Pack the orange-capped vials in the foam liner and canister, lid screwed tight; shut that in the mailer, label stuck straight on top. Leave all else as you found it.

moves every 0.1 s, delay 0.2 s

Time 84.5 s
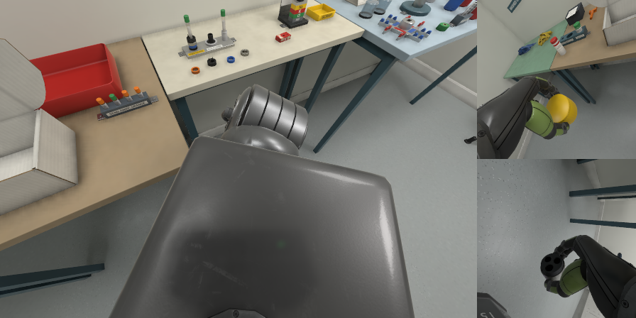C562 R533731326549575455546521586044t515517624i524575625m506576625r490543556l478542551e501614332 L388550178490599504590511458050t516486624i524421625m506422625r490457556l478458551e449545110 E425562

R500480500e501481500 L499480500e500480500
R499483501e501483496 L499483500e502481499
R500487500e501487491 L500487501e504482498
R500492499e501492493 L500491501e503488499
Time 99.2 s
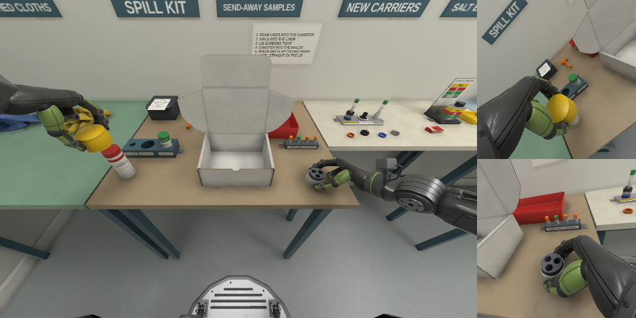C546 R562604330428567515518498598047t516515625i524577626m506577625r490543556l478542551e635554239 L418557324502599511483511402050t515486624i524420625m506422625r490457556l478458551e368550247 E500546

Rt499495500r500497504l501498506
Rt500499500r500499506l501499503
R501497500t500501500r500500504
R501496499r500500504l500500502
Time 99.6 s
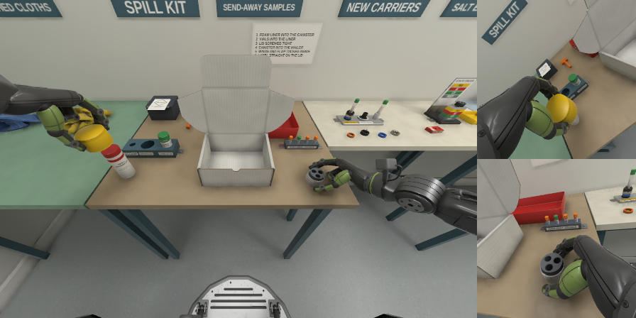C546 R562604330428567515518498598065t515506625i524586626m506586625r490541559l478541554e635554239 L418557324502599511483511402050t515486624i524420625m506422625r490457556l478458551e368550247 E500546

R502491499
R503484500499500499500r500500502
R503479503499500496500l500500502
R502478507498500492500r500500501
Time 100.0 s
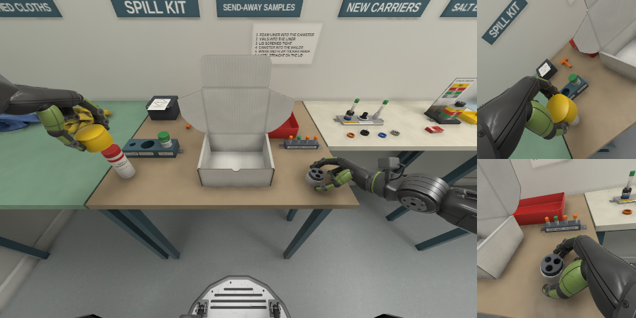C546 R563602329427567515518498598064t515507625i523586626m506587625r490540565l478540557e635554237 L418557324502599511483511402050t515486624i524420625m506422625r490457556l478458551e368550247 E500546

R501477510497500488500
R501477513496501485500l501499501
R502478514496501484500
R502480514496500485500
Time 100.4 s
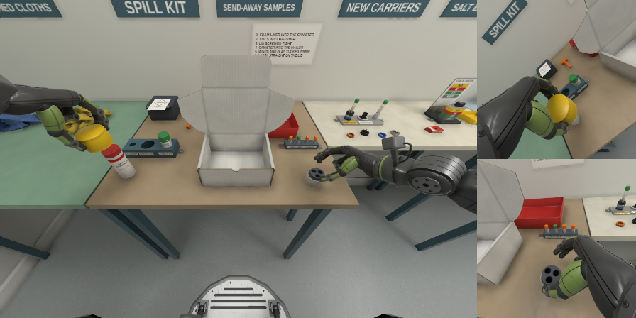C546 R564593332436576512518499598064t515507625i523586626m506587625r490540566l478540559e635553240 L418557324502599511483511402050t515486624i524420625m506422625r490457556l478458551e368550247 E500546

R501484511497500487500
R500488507498500491500
R501493504499501495500
hold
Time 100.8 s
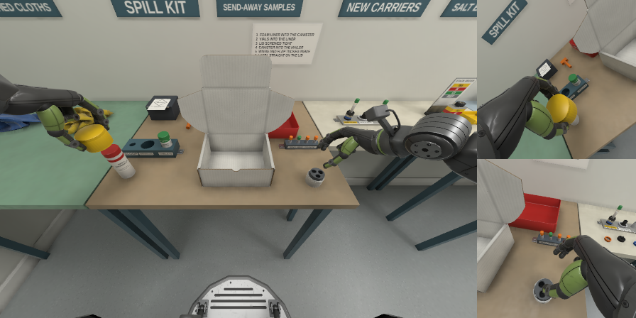C546 R566585337455589508518500598064t515507625i523586626m506587625r490540566l479539560e633553252 L418557324502599511483511402050t515486624i524420625m506422625r490457556l478458551e368550247 E500546

hold
hold
hold
hold
R499500499
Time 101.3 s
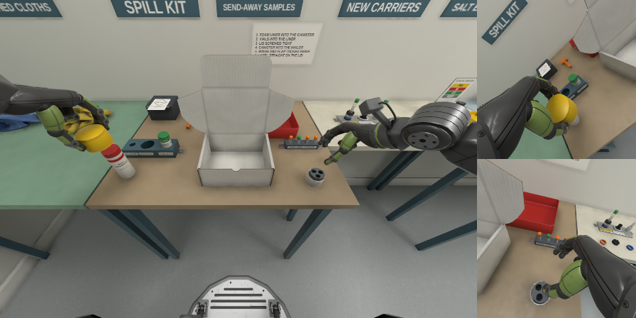C546 R566584338459591508519500598064t515507625i523586626m506587625r490540566l479539560e633553255 L418557324502599511483511402050t515486624i524420625m506422625r490457556l478458551e368550247 E500546

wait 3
Rt500499500i500501500m500498500
Rt500495501i498506501m500486496 Lt502482497i498510499
Rt500488500i495513500m499469480
Rt500484498i493516498m500462459
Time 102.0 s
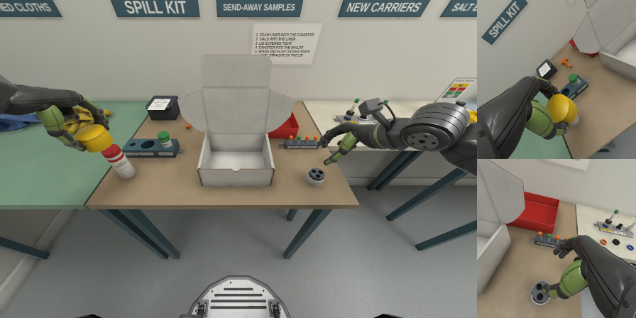C546 R566584338459591508519500598064t515507625i523587626m506586625r490540566l479539560e633553255 L418557324502599511483511402050t515486624i524420625m506422625r490457556l478458551e368550247 E500546

Rt500486498i494512498m501474457
hold
hold
Rm500500497
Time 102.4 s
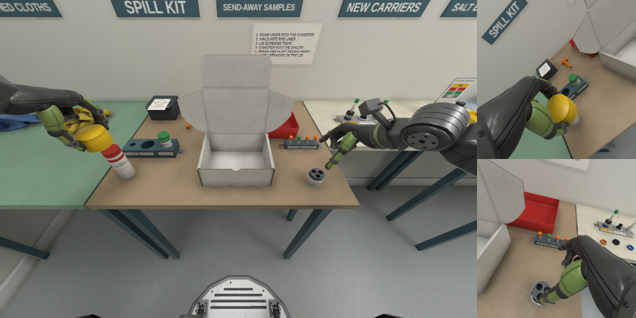C546 R566584338459591508519500598071t515489623i516605624m506544581r490540566l479539560e633553255 L418557324502599511483511402050t516486624i523420625m506422625r490457556l478458551e368550247 E500546

hold
Rt500510501i500495501m500500499
R501500506499499498500t500517501i500488501
R503501513499499495500t500515501i500488501 Lt500482497m501508499
R505502524499500491500t500513500i500492499
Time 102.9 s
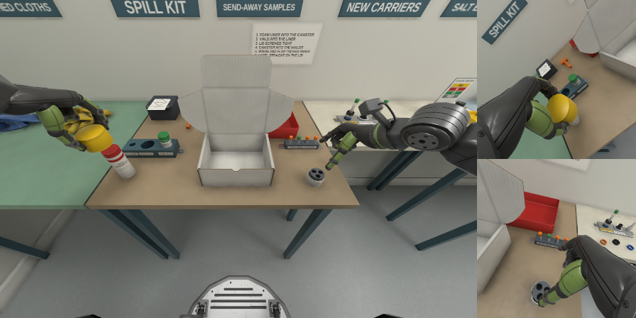C546 R566584338459591508519500598068t515490624i515602625m506544575r490540566l479539560e633553255 L418557324502599511483511402050t516486624i523420625m506422625r490457556l478458551e368550247 E500546

R507504534498500488500t500514500i500491499
R509505544497500485500t500514500i500490500e482497544
R510506549497500482500t500512500i500488500e476495547
R509505545497500483500t500509500i500488500e475495541
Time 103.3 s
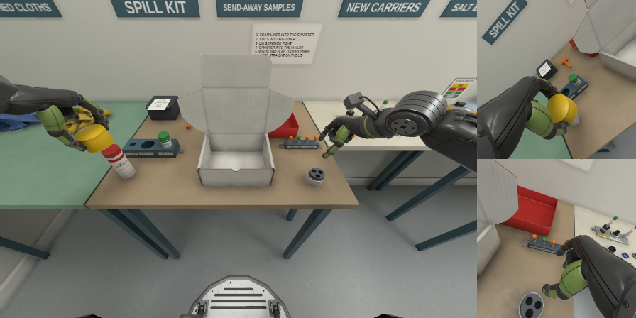C546 R568585346468595506518500598044t515507624i515589626m506544575r490540566l479539560e629554266 L418557324502599511483511402050t516486624i523420625m507422626r490457556l478458551e368550247 E500546

R508505537498500486500t500507500i500488500e477496532
R507503527499500489500t500500499i500497500
R505501516500500493500t501508498i501491498m500500498r500500498l500500498
R503499507t500501500i500496499m500500499r499500500l500500499
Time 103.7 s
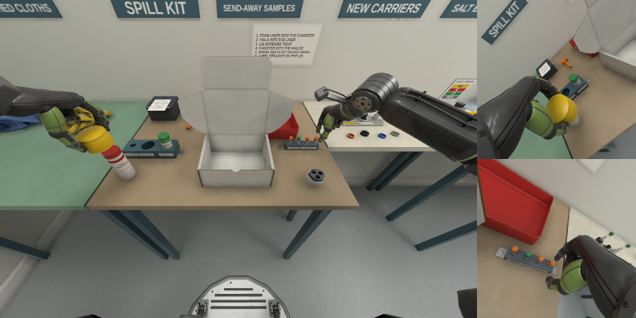C546 R574589368494600500518501598020t515523624i515573626m506544574r490540566l479539560e619552283 L418558324502599510483511402050t516486624i523420625m507422626r490457556l478458551e368550246 E500546

R501500501500500499500t500508499i500490498m500500498r500500499l500500499
Rt499498501i499502501m500500501r500500501l500500501
Rt500504500i500497500m500500501r500501500
Rt500497501i500503501r500500501
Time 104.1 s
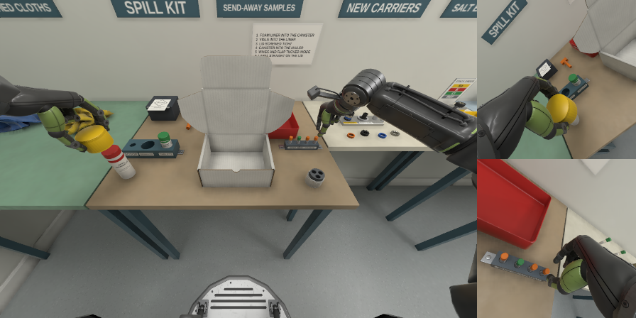C546 R575589372500600500518500598014t516527624i516566624m506544573r490540565l479539559e616552287 L418557324502599511483511402050t516486624i523420625m507422626r490457556l478458551e368550246 E500546

R500500499t500503500i500497500r500500499
R500502499t500499500i500502500r500500501
R500506499t500505499i500496499r500500499
R500509498t500499500i500501500r500500501
R500511498
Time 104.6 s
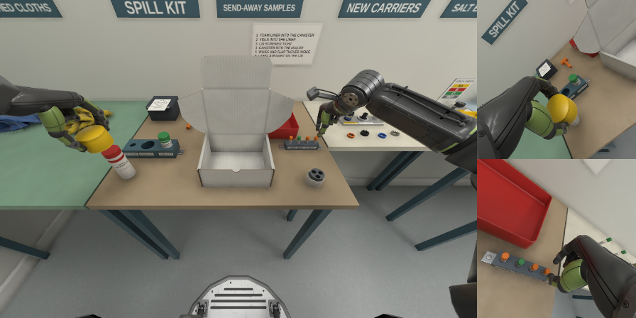C546 R575590372500600499518501598011t515529624i516565625m506543574r490540565l479539559e615552287 L418557324502599511483511402050t516486624i523420625m507422626r490457556l478458551e368550246 E500546

R500511499
R500509499i499500501
R500506499
hold
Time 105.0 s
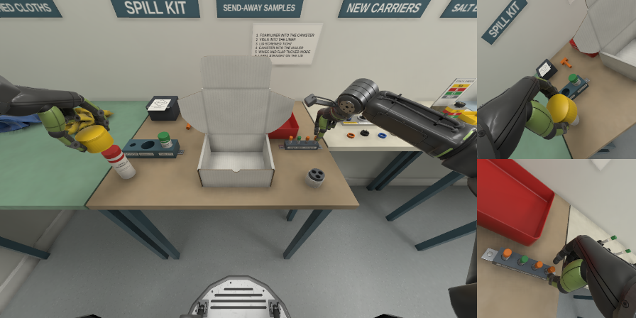C546 R575595372500600499518501598011t515529624i516565625m506544574r490540566l479539559e616554287 L418558324502599511483511402050t516486624i523420625m507422626r490457556l478458551e368550246 E500546

hold
Rt500504501i501493500 Lt500482497i500509499m500509498
hold
Rt500505500i501493499
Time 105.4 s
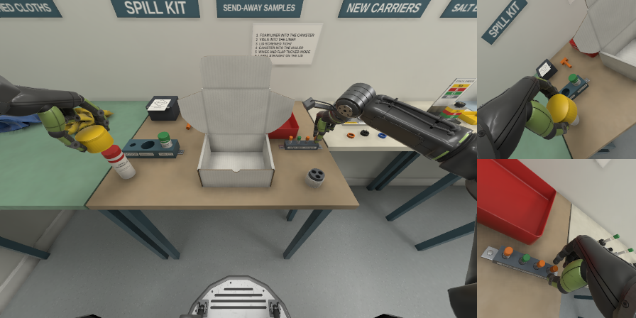C546 R575597372500600499518501598011t515528624i515565626m506544574r490540566l479539559e616555287 L418558324502599511483511402050t516486624i523420625m507422626r490457556l478458551e368550246 E500546

R501499499t500506500i501493500
Rt500506500
Rt500504498i500496498r500500499
Rt501509496i502490495m500500498r500500497l500500498
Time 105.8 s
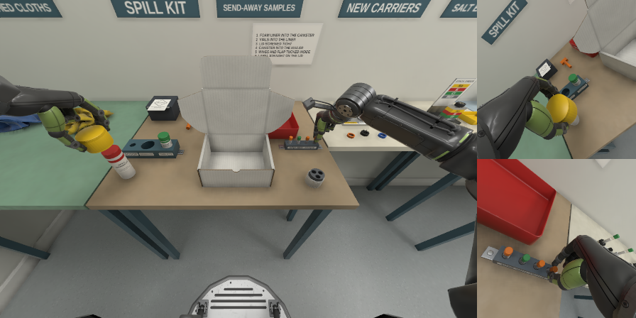C546 R575597372500600499518501598003t515533625i516558626m506544574r490540566l479539559e616555287 L418558324502599511483511402050t515486624i524420625m507422626r490457556l478458551e368550246 E500546

Rt501514494i502486493m500500497l501500497
Rm500500497r500500497
Rt501514496i502487495m500500497r500500497l501501497
Rt501511497i502489496m500500497r500500497
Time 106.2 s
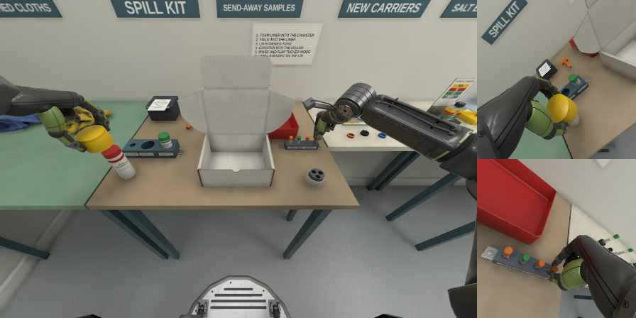C546 R575597372500600499518501598001t515534624i516557625m506544572r490540564l479539558e616555287 L418558324502599511483511402050t515486624i524420625m507422626r490457556l478458551e368550246 E500546

Rt500507499i501493498m500500497r500500497l500500498
Rt501505499i501494499m500500497r500500497l500500498
Ri501494498m500500497r500501498
Rm500500497l500501499
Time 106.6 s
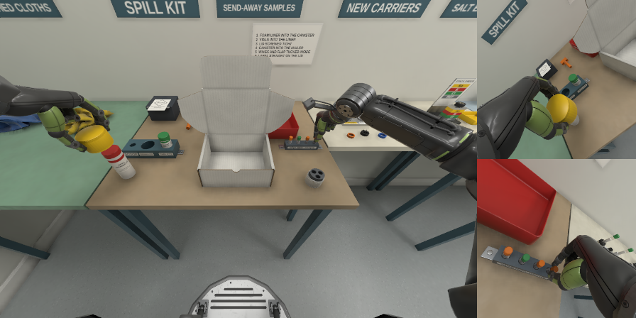C546 R575597372500600499518501598002t515534624i516557625m506544569r490540560l479540555e616555287 L418558324502599511483511402050t515486624i524420625m507422626r490457556l478458551e368550246 E500546

Rt500506498l500501499 Lt502482497
R501498499r499502499
hold
hold
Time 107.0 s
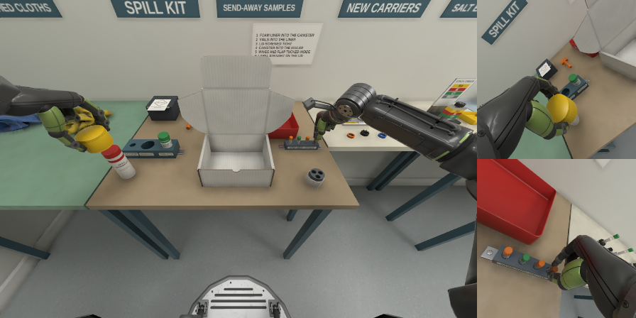C546 R575597372500600499518501598002t515533624i516557625m507544565r490541559l479541553e616555287 L418557324502599511483511402050t515486624i524420625m507422626r490457556l478458551e368550246 E500546

R500499499
hold
R500497499
R499495499
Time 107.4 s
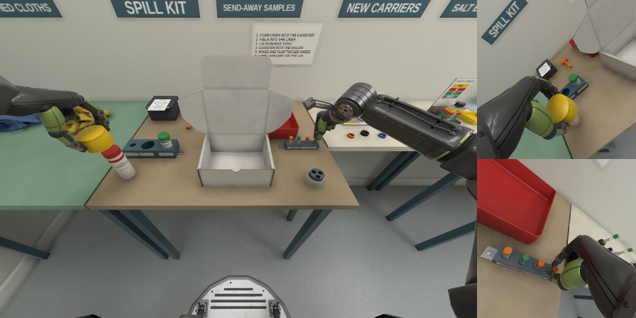C546 R575597372500600499518501598002t515534624i516557625m507544565r490542558l478541552e616555287 L418557324502599511483511402050t516486624i524420625m507422626r490457556l478458551e368550246 E500546

R499490499
R499485498
R499481494
R497480488
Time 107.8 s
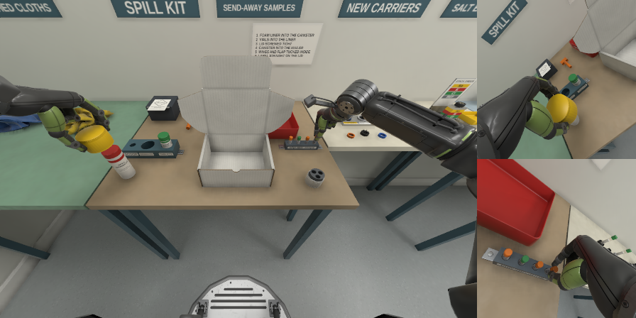C546 R574594372500600499518501598002t515534624i516557625m507544565r490542558l478541552e616554287 L418558324502599510483511402050t516486624i524420625m507422626r490457556l478458551e368550246 E500546

R494482480
R490486471e510492487
R488491463500499500500t501507498i501493498
R486494456500499500500
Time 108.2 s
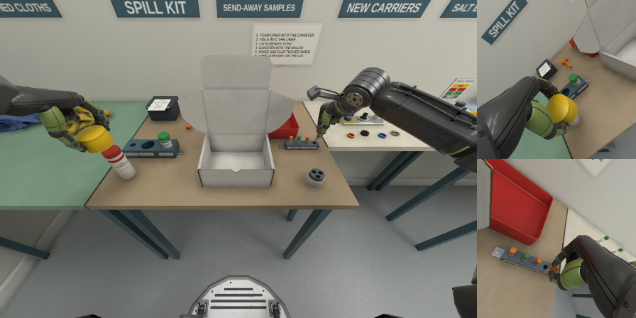C546 R572586366500600500518500598002t515534624i516557625m507544565r490542558l478541552e617551285 L418557324502599510483511402050t516486624i524420625m507422626r490457556l478458551e368550246 E500546

R484495453t501508498i501492498
R484496453t501509497i502490496m500501499r500500499l500501499
R485497457t501511497i502489496
R487497463t501512496i502488495m500501498r500501498
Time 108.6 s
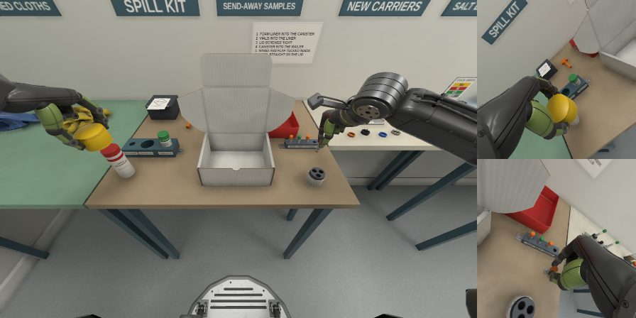C546 R566583347500600500517499599002t515534624i516557626m507544565r490542558l478541552e622549278 L418556324502599511483511402050t516486624i524420625m507422626r490457556l478458551e368550247 E500546

R491498471500499501500t501514496i502487495
R494499481e502496495
R497499489t501511496i502489496
Rt501507498i501493498
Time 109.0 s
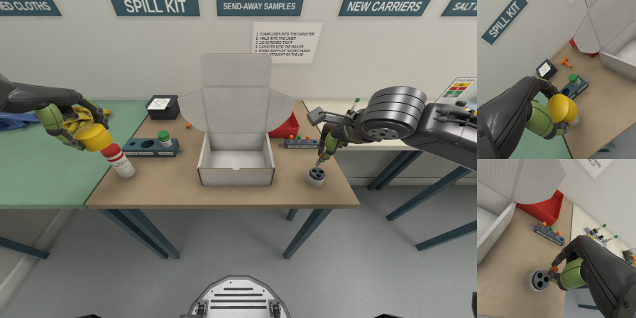C546 R561582332500600501516499599002t515534624i516556625m507545563r490543556l478542551e625548274 L418556324502599511483511402050t516486624i524420625m507422626r490457556l478458551e368550248 E500546

R500500499499500500500t500505498i500495498m500500501
Ri500494498m500499502r500499501l501499501
hold
Rt501506499
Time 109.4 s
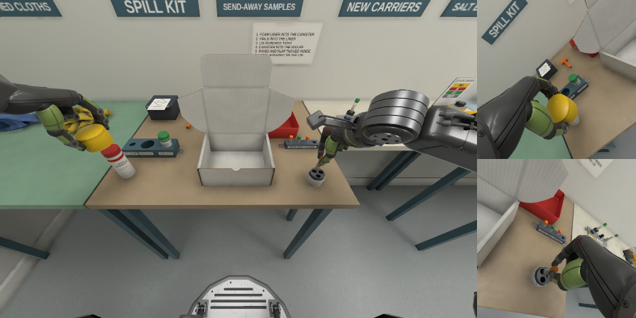C546 R560582330500600500516500599003t515534624i516557625m507545563r490543556l478542551e625548274 L418557324502599511483511402050t516486624i524420625m507422626r490457556l478458551e368550247 E500546

hold
R500500500
R500502501
R501505502
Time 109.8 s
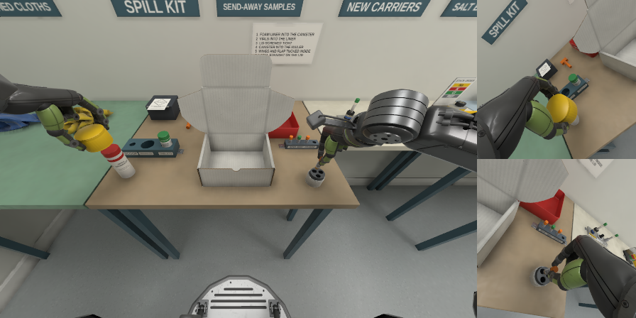C546 R560582330500600500516500599002t516534624i516557625m507544564r490542557l479541552e625548274 L418557324502599511483511402050t516486624i524420625m507422626r490457556l478458551e368550247 E500546

R501507503
R501509502 Lt503482497m499510497
R501511501
R501513500
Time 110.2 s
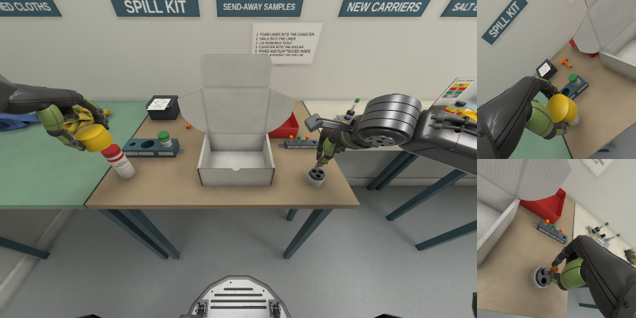C546 R560585331500600500516500599002t516534624i516557625m507544564r490542557l479541552e625549274 L418557324502599511483511402050t516486624i524420625m507422626r490457556l478458551e368550247 E500546

R500513500
R500512500 Lt500482497m500508498
R500511499
R501508499
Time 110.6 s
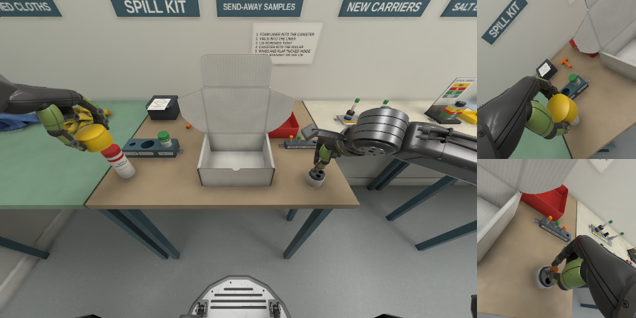C546 R560591332500600500516500599002t516534624i516557625m507544564r490542557l479541552e625551274 L418557324502599511483511402050t518486624i524420625m506422625r490457556l478458551e368550247 E500546

R501505500
R500502500 Lt499482497
hold
hold
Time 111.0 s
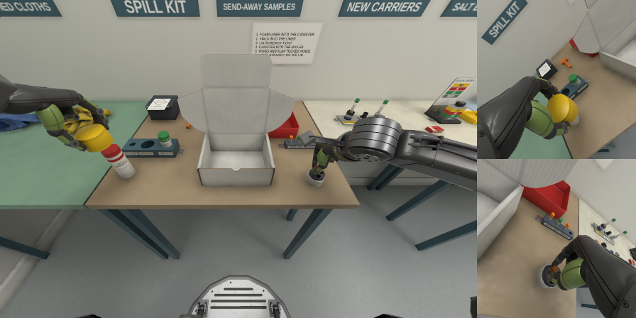C546 R560594332500600500516500599002t516534624i516557625m507544564r490542557l479541552e625553273 L418557324502599511483511402050t517486624i524420625m506422625r490457556l478458551e368550247 E500546

hold
Rt500503499i501497499
Rt500501500i500499500
Rt500498500i500502500
Rt500497500i499503500
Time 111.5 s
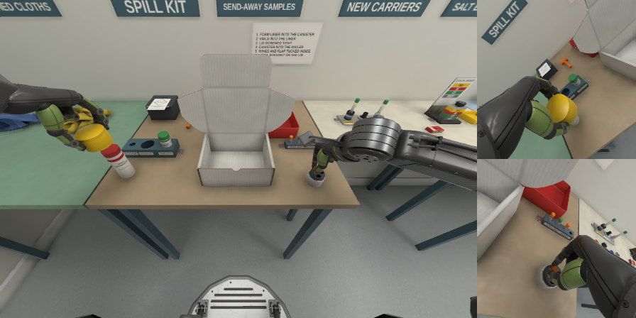C546 R560594332500600500516500599002t516534624i516557625m507544564r490542557l479541552e625553274 L418557324502599511483511402050t516486624i524420625m506422625r490457556l478458551e368550247 E500546

Rt500497500
Rt500499500i499503500m500500501r500500501l500500501
Rm500498503r500499504l500499504
Ri500502500m500498504l500499503
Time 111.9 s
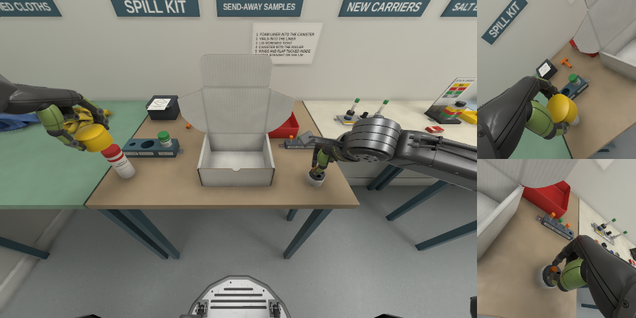C546 R560594332500600500516500599007t515531624i516560625m507544565r490542557l479541552e625553274 L418557324502599511483511402050t516486624i524420625m506422625r490457556l478458551e368550247 E500546

R501498500m500498504l500500503
R501495500m500499504r500500502l500500503
R501490503t500495500i500506500m500500502r500500502l500500502
R502487509500499500500m500500502r500500502l500500502 Lt499482497
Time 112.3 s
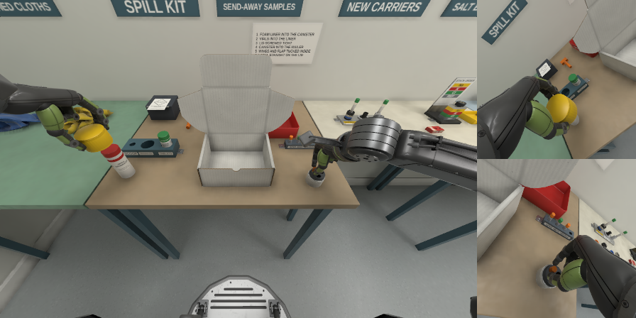C546 R560594332500600500516500599007t515531624i515562625m507542569r490541561l478540556e625553274 L418557324502599511483511402050t516486624i524420625m506422625r490457556l478458551e368550247 E500546

R504486517500497500500m500501502r500500502
R505486526500496500500r500500502l501500501
R506489534500496500500e493496511
R507494541501495499500m499501502r500499501l501499501e491497514
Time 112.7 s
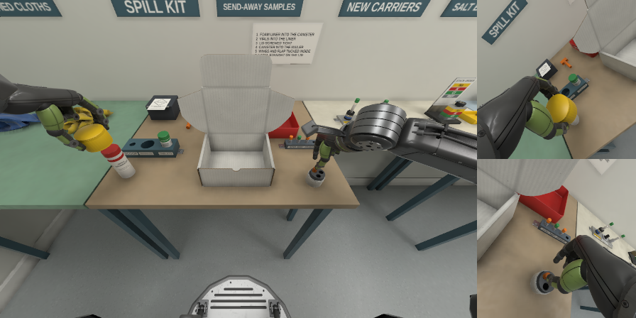C546 R561589336500600500514500599014t515526624i516568625m507542572r490541564l478540558e625551275 L418557324502599511483511402050t515486624i524420625m506422625r490457556l478458551e368550247 E500546

R508499545501495499500r500499501e489500516
R508502546500496500500e487501518
R507503542500496500500r500500501e486501518
R506503535501496500500
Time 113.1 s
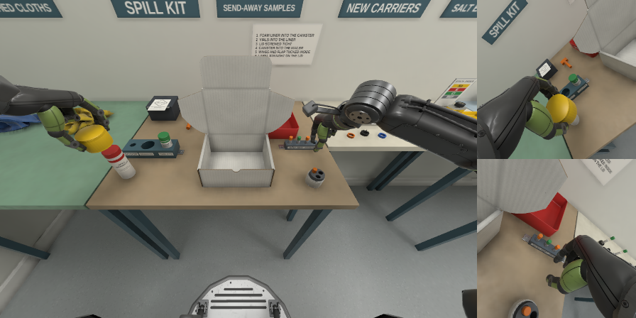C546 R564587354501600500507500600015t515526624i516569626m506543574r490540565l479539559e621551281 L418557324502599511483511402050t514486624i524420625m506422625r490457556l478458551e368550247 E500546

R505503526
R504502517501499500500
R502500509501499500500
R501499503 Lt502482497
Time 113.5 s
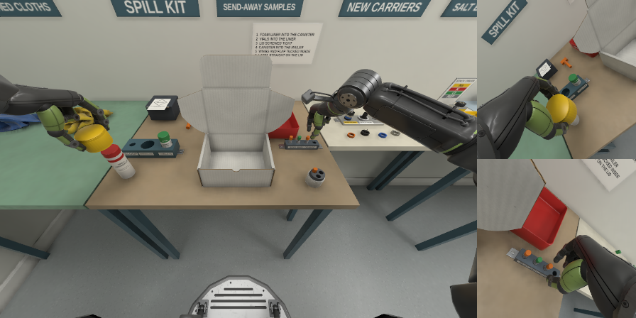C546 R566588369500600500502500600015t515526624i516569626m506543574r490540566l479539560e615551287 L418557324502599511483511402050t514486624i524420625m506422625r490457556l478458551e368550247 E500546

hold
hold
R501501499t500503499i500497499
R501503499t500507498i500493498m500500498r500500498l500500499
